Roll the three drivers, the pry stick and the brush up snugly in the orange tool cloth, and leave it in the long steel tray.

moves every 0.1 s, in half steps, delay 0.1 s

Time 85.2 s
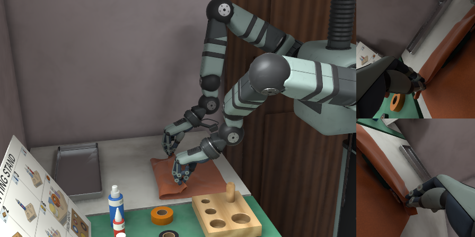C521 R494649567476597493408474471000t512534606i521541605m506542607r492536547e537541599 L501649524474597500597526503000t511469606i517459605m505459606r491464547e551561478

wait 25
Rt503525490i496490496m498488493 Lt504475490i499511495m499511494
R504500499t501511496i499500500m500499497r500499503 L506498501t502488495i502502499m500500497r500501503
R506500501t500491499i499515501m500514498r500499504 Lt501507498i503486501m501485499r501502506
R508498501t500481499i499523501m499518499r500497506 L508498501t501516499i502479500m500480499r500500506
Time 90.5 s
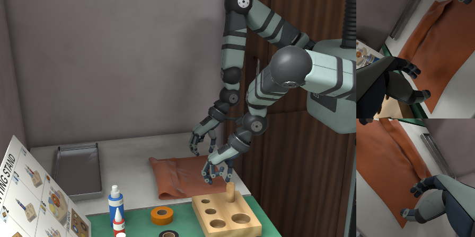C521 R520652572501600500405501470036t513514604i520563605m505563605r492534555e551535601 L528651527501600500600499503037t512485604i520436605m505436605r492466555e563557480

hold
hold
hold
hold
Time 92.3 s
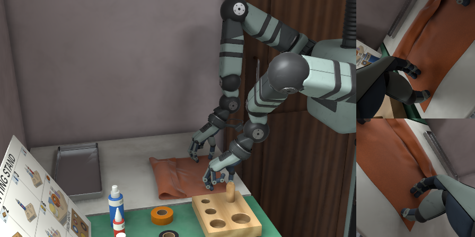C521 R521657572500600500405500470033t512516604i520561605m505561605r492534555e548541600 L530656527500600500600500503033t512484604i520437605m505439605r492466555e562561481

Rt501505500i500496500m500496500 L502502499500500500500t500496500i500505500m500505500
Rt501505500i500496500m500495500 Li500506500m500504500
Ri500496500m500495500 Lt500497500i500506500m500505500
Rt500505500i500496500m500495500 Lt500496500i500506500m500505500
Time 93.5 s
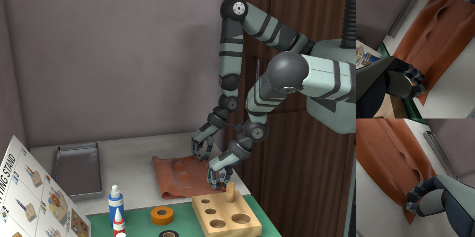C521 R520655572500600500405500470002t513530605i520546606m505544606r492534555e549539600 L529655527500600500600500502002t512472604i520456606m505457605r492466555e562559480

R489466496t500506499i499494499m500495499 L487468500t500495500m500505500
R480464491t500507499i499494498m500496499 L477468501t500494500i500503499
R471466490t500507499 L470470499t500493500
R463472489t500505499i499500500m500501499 L462476495t500495499i499500500
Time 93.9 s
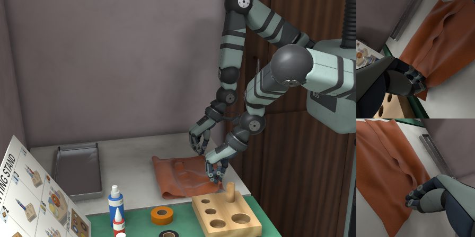C521 R517649571500600500405500470000t513534605i520540605m506540606r492534555e553534601 L525648527500600500600500502000t512470606i521460605m506459607r492466555e564555479

R455478490t500502499i500501501 L455480493t501487496i498503499m499507496r500500499
R455484490t500502499 L455484493t502479492i497507497m498511493r500500497e501506489
R461488494t500504498i499498499m499498499 L460488492t503475489i496510496m497513492
R476492496r500500499 L478494495
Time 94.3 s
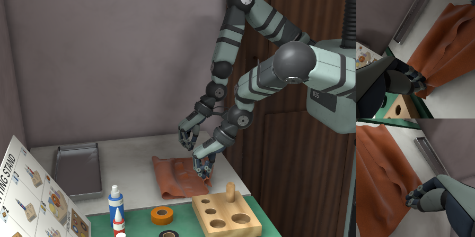C521 R508645569500600500405500470000t513534605i520541605m506542606r492534555e553533601 L516645526500600500600500502000t512468605i521460605m506459607r492466553e564555478

Rt500504499m500499499 L493496498r500500498
Rt501505499m500499499 Lr500500498
Rr500500499 Lr500500498
Lr500500498
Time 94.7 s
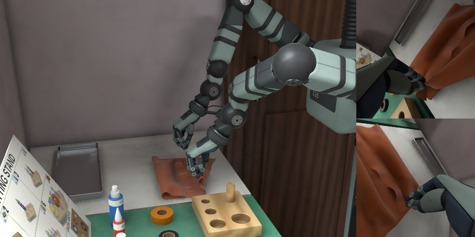C521 R506644569500600500405500470000t512534605i519540605m505542605r492534555e553533601 L514644525500600500600500502000t512468605i519461605m506460606r492466551e564555478

Rt501504499 Lr500500498
Lr500499498
hold
Lr500499499
Rr500500501 Lr500499499
hold
Rt500504499i501501501 Lr500499499
hold
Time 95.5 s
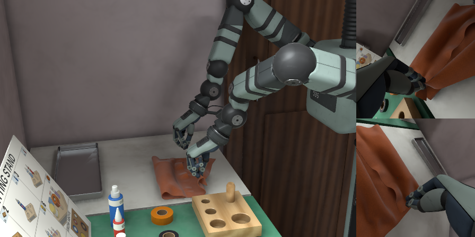C521 R505644568500600500405500470000t512534605i519540605m505542605r492534555e553533601 L514644525500600500600500502000t512468605i519461605m506460606r492464547e564555478

Rt500503499
Rt501504499i499499500
Rr500500499
hold
Rt500503499
hold
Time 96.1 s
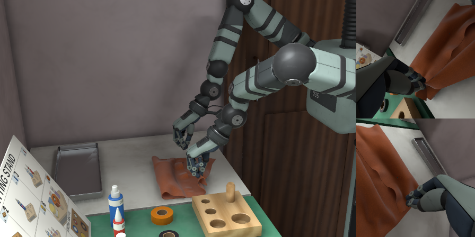C521 R505644568500600500405500470000t512535605i520542605m505542605r492534555e553533601 L514644525500600500600500502000t512468605i519461605m506460606r492464547e564555478

Rr500500501
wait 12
R527502498500506500500t500503499m500499500
R550506497500512500500t500496500i501508502m500506501
R564510496501516502500t500486500i502517502m501515500
R561514496501516502500t500481500i500520500m500516500r500500501
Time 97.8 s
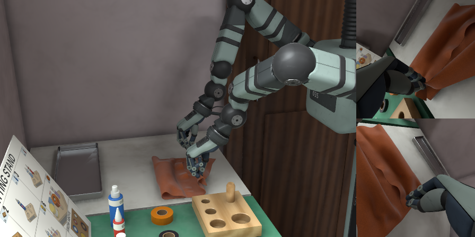C521 R512645568500600500403500475000t512533605i520545606m506545606r492534555e554532597 L514644525500600500600500502000t512468605i519461605m506460606r492464547e564555478

R549524496500512500500i500516498m500515499
R531536500
R517540502
R508536501
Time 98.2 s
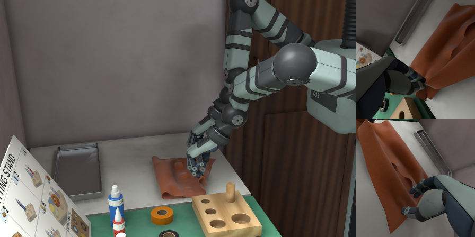C521 R521651568500600500402500482034t512516605i520563605m506563605r492534556e552536590 L514644525500600500600500502000t512468605i519461605m506460606r492464547e564555478

R504530499
R503524500
R503514500
hold
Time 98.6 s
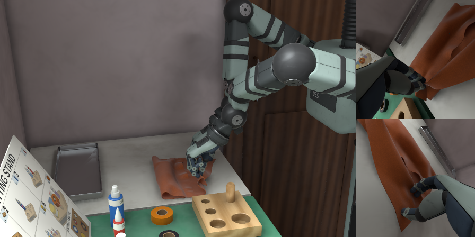C521 R521657568500600499402500482036t512515605i520564605m506563605r492534556e549540589 L514644525500600500600500502000t512468605i519461605m506460606r492464547e564555478

hold
R501504502
Rt501504499i500499500m500499500
R501504502501500502500t501507499i500495500m500495500
R501502502t501506500
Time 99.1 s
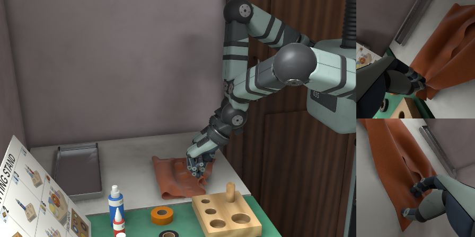C521 R521657568500600500402500482034t512516604i520563605m506563605r492534556e549541589 L514644525500600500600500502000t512468605i519461605m506460606r492464547e564555478

Ri500496500m500495500
Rt500503500i500496500m500495500
Rt500504500i500496500
Rt500505500i500496500m500495500
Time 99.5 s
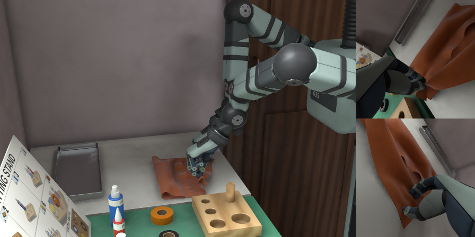C521 R521657568500600500402500482024t512520604i520557605m506556605r492534556e549541588 L514644525500600500600500502000t512468605i519461605m506460606r492464547e564555478

Ri499496500m500495500
Rt500505500i500496500m500495500
Rt500505500i500496500m500495500
Rt500506500i500495500m500495500
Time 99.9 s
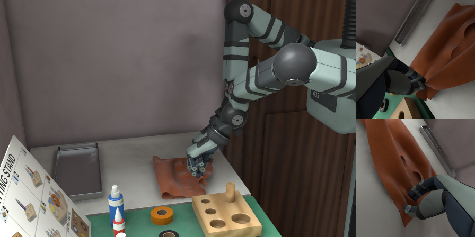C521 R521657568500600500402500482015t512524605i520552605m506551605r492534556e549541588 L514644525500600500600500502000t512468605i519461605m506460606r492464547e564555478

Rt500506500i500495500m500495500
Rt501506500i500495500m500495500
Rt501507500i500495500m499494500
Rt501507499i500495500m499494499
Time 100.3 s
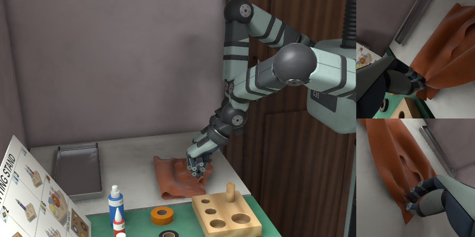C521 R521657568500600500402500482005t512528605i520546605m506545606r492534556e549540588 L514644525500600500600500502000t512468605i519461605m506460606r492464547e564555478

Rt501508499i500495499m500494499
Rt500506499i500494499m500495499
Rt500503499m500497499
Rt501512496i498496498m499494497r500500499
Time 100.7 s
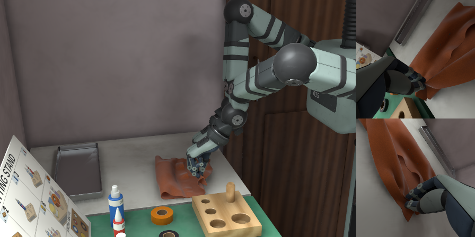C521 R521657568500600500402500482000t513531606i521542606m506542606r492534556e549540588 L514644525500600500600500502000t512468605i519461605m506460606r492464547e564555478

Rt502520493i496493497m499491495r500500497
Rt502526490i496490496m498488494
Rt502525490r500500498
Rr500500498
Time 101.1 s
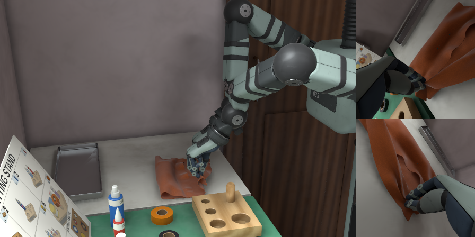C521 R521657568499600500402499482000t513532606i521541605m507542606r492534553e549540588 L514644525500600500600500502000t512468605i519461605m506460606r492464547e564555478

Rm497487493r500500498
Rt502526489r500500498
Rr500500498
Rr500500498
Rr500500498
Rr500501498
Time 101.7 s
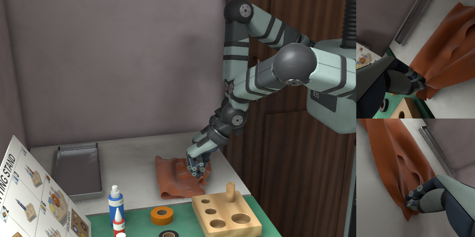C521 R521657568499600500402499482000t513532606i521541605m506541606r492534549e549540588 L514644525500600500600500502000t512468605i519461605m506460606r492464547e564555478

hold
Rr500501499
R503500500r500501499
R501496502
R500488500
R497480500
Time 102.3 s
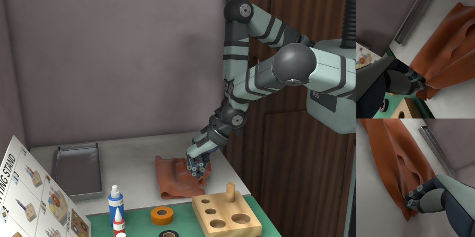C521 R521656568500600500402500482000t513532606i521541605m506541606r492536547e550540589 L513644525500600500600500502000t512468605i519461605m506460606r492464547e564555478

R492472499500498500500
R487468500500494500500
R481466503500490500500
R474468503500490500500
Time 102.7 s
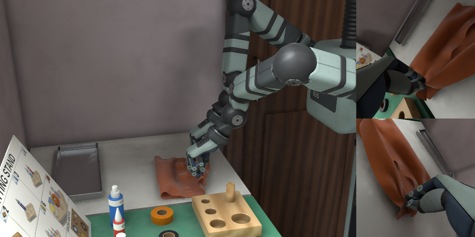C521 R518650568500600500402500478000t513532606i521541605m506541606r492536547e553535593 L514644525500600500600500502000t512468605i519461605m506460606r492464547e564555478

R464470504500490500500
R459476503499490498500
R457482502500492500500
R462488501500494500500
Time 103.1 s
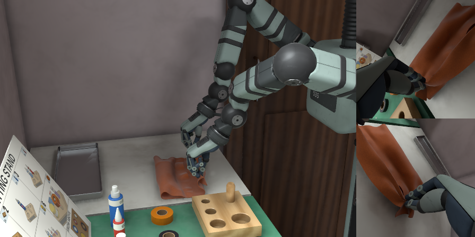C521 R509645569500600500404500472000t513532606i521541605m506541606r492536547e553533599 L514644525500600500600500502000t512468605i519461605m506460606r492464547e564555478

R477492501
R493496501498498501500
hold
hold
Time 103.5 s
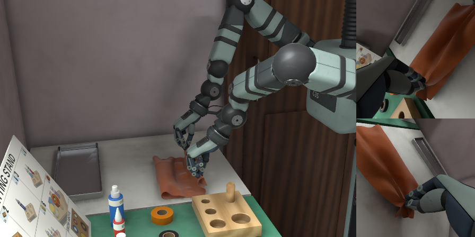C521 R506644569500600500405500470000t513532606i521541605m506541606r492536547e553533601 L514644525500600500600500502000t512468605i519461605m506460606r492464547e564555478

hold
hold
R476496496 L475496495
R448492491 L445494491
R429492489 L426494486
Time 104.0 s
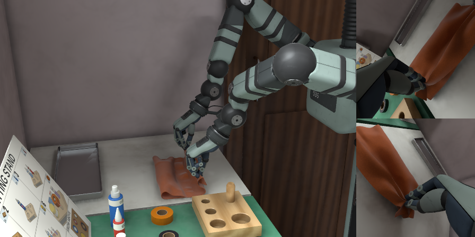C521 R503644568500600499405499470000t513532606i521541605m506541606r492536547e552534600 L510643525500600500600500502000t512468605i519461605m506460606r492464547e564556478

R426498489 L422500484
R433510491 L426510486
R443520490 L436520488
R457526492501500502500 L451526491
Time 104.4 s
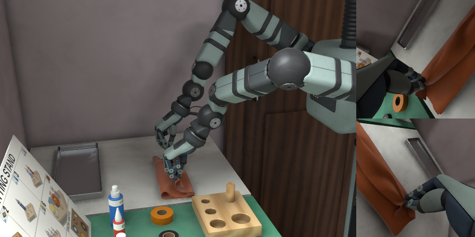C521 R488645566500600499405500470000t513532606i522541605m506541606r492536547e547541598 L494645522500600500600500502000t512468605i519461605m506460606r492464547e561561482

R469526494 L465528493
R476528496 L475528495
R480528498 L481530495
R482528497 L481532495
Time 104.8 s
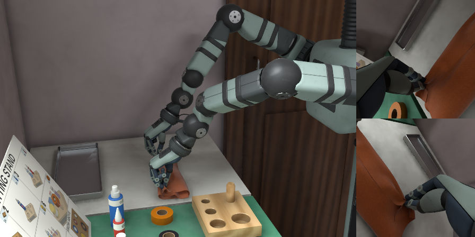C521 R481651564500600500405500470000t513532606i522541605m506541606r492536547e544549596 L486651521500600500600500502000t512468605i519461605m506460606r492464547e559567486

R482526497 L482528497500500500500
R490516498 L490518498
R497506500 L499508498
hold
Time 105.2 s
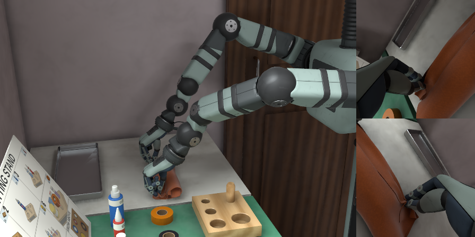C521 R478655564500600500405500470000t513532606i522541605m506541606r492536547e542553595 L483655520500600500600500502000t512468605i519461605m506460606r492464547e558571488

hold
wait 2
Rt501520493i497495498m499493496 L502506499t503480491i498506497m498509494r500500501
R499500498t499496501i500514503m501515502r500499503 Lt502495497i501492502m500496498r500501504
R497500500t499468500i501537502m501535502r500499504 L500506497t501511499i501482502m499483499r500502506
